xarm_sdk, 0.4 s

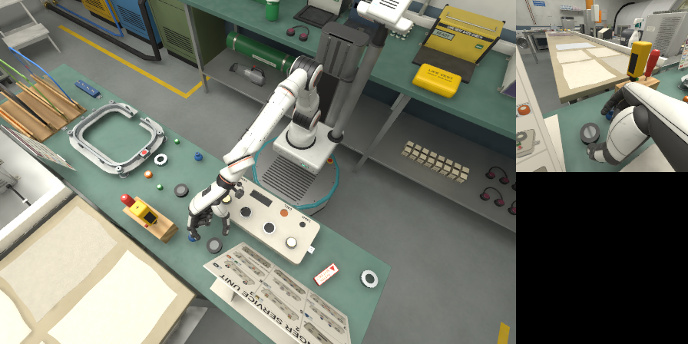R 800 23 61, 39 38 -84, 71 -70 1, 49, tips 21 18 176, 21 115 178, 9 62 105, -14 57 94, -30 55 84. Base. Camera 902 294 926, -41 -28 -87, -58 81 1
arm.set_servo_cartesian([800.1, 22.6, 61.4, 179.4, -33.0, 45.8])
arm.set_gripper_position(308)
arm.move_thumb(21.1, 17.6, 176.5)
arm.move_index(21.5, 114.7, 177.9)
arm.move_middle(8.9, 61.8, 105.2)
arm.move_ring(-13.8, 57.2, 93.8)
arm.move_little(-30.2, 55.3, 84.5)
base.move(0.0, 0.0, 0.0)

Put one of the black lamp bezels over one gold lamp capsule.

arm.set_servo_cartesian([802.0, 25.6, 55.8, 179.4, -32.9, 45.8])
arm.move_thumb(21.9, 17.6, 176.4)
arm.move_index(21.5, 114.9, 177.9)
arm.move_middle(8.9, 61.6, 104.6)
arm.move_ring(-13.8, 57.2, 93.9)
arm.move_little(-29.9, 55.4, 84.6)
base.move(0.0, 0.1, 0.0)
